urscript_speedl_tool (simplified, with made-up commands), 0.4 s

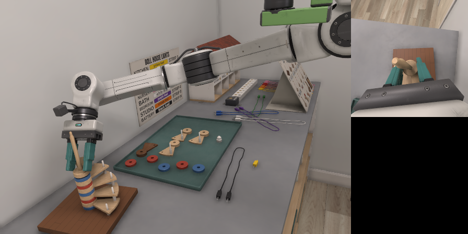R -291 355 582, -10 80 -59, -99 0 16, 38. Base. Camera 509, -4 38 92, 100 10 0

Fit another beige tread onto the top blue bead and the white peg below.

speedl(in_tool([-0.003, 0.000, 0.004, 0.00, 0.01, 0.00]), a=5)
rq_move(118)
set_base([0.000, 0.000, 0.000])
